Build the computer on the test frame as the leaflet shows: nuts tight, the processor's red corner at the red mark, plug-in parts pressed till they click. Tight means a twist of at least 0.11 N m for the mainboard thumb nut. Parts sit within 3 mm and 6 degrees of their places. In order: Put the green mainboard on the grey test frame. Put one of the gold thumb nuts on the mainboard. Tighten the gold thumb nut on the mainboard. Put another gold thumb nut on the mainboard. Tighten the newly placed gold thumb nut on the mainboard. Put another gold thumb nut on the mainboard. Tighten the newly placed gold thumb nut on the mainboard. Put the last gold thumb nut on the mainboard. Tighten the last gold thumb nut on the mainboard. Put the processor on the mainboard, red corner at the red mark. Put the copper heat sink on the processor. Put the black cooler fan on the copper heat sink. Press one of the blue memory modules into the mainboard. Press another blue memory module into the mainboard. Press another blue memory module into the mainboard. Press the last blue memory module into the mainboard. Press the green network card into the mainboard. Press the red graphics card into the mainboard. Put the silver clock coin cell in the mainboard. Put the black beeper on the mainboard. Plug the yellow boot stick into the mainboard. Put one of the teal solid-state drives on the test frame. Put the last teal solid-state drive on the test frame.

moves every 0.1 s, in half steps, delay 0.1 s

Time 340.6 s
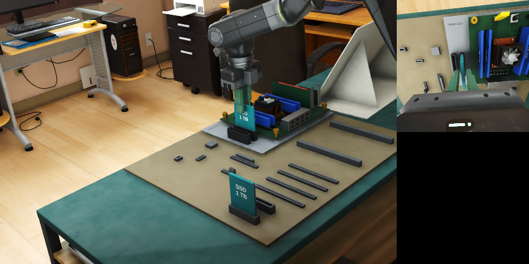C526 R516644578500600500574500567017e568541515

hold
hold
R502484498
R502468498
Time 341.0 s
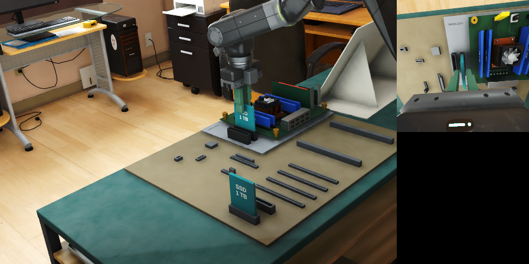C526 R516644578501600500574500567017e568542516

R502450488
R500440474500500500505
R495454444
R492478415
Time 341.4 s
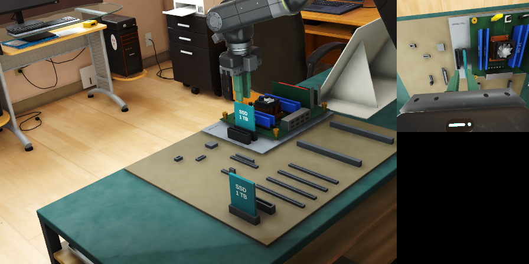C526 R516633574500600500574500567017e571537512

R491492399
R492496393
R492500391
R492500391
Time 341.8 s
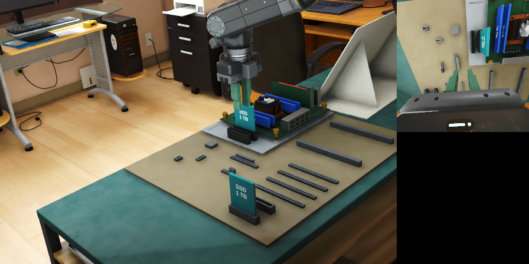C526 R514632552500600500574499567022e575530500

R490498391
R490498391
R492500391
R492500391
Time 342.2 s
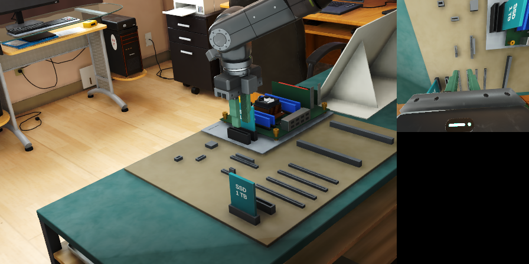C526 R511632528500600500574499567022e578525488

R492498391
R492498391
R492500391
R492500395
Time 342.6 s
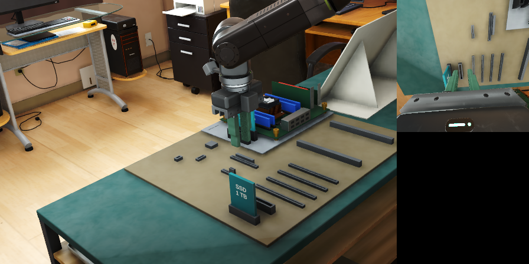C526 R509632504501600501574499567022e581522477

R493512412
R495524432
R499530461
R500530486
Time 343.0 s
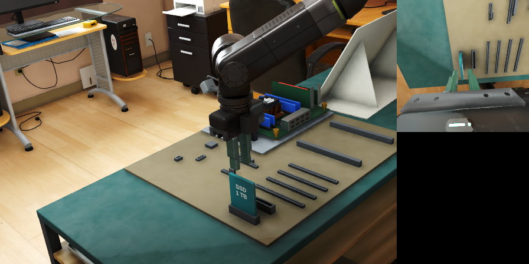C526 R508636486501600501574499567022e580522469

R500518498
R502504500
hold
hold
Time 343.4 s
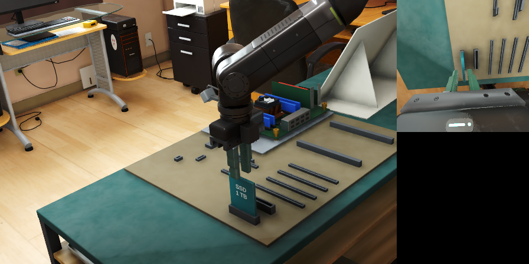C526 R507639485500600500574500567022e578523469

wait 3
R504500503
hold
hold
R502498500
hold
R502504500
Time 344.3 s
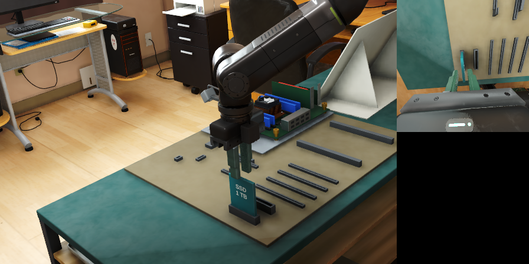C526 R507639485500600500574500567022e578523469

R502516500
R502528500
R502534500
R504530501
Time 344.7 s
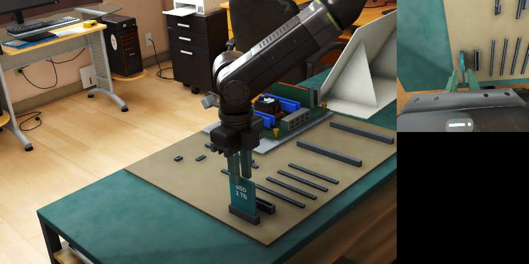C526 R507644485501600500574500567022e576524469

R504518501
hold
R502500500
R502498500500500502478
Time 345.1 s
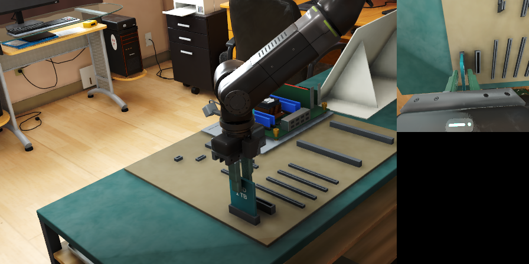C526 R508647485500600500574500567022e573526469

hold
R502498500
hold
hold
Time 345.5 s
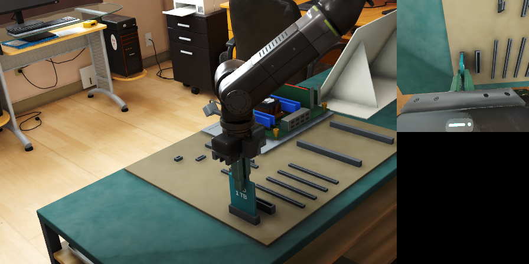C526 R508647485500600500574500567006e573526469

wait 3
R502486500
R502470500
R503450505
R504440513
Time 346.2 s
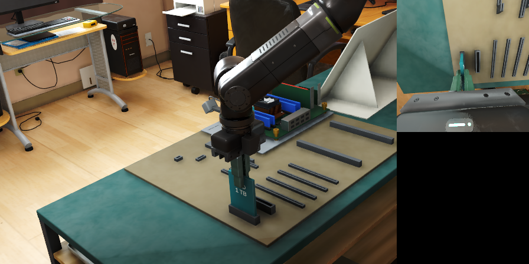C526 R507644485500600500574500567006e575525469

R504452537
R505472564
R505484590
R506490605
